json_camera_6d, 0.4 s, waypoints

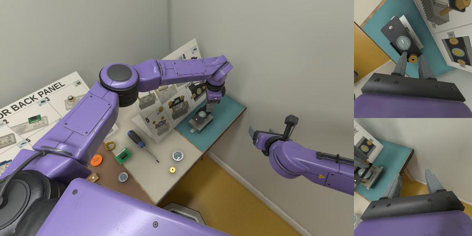R 318 51 607, 14 -27 95, 98 15 -10, 62. L 145 -55 730, 0 56 83, -2 -83 56, 32. Base. Head 18 56. Camera 674, 0 -56 -83
{"right": {"position": [0.318, 0.051, 0.607], "rotation": [0.120, -0.951, -0.283, 0.983, 0.155, -0.102], "gripper": 0.062}, "left": {"position": [0.145, -0.055, 0.730], "rotation": [-1.000, 0.014, -0.010, -0.017, -0.825, 0.564], "gripper": 0.032}, "base": [0.000, 0.000, 0.000], "head": [0.316, 0.976]}

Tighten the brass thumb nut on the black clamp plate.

{"right": {"position": [0.318, 0.051, 0.607], "rotation": [0.128, -0.950, -0.284, 0.980, 0.165, -0.109], "gripper": 0.062}, "left": {"position": [0.145, -0.055, 0.729], "rotation": [-0.947, -0.268, 0.178, 0.322, -0.787, 0.527], "gripper": 0.013}, "base": [0.000, 0.000, -0.001], "head": [0.313, 0.974]}
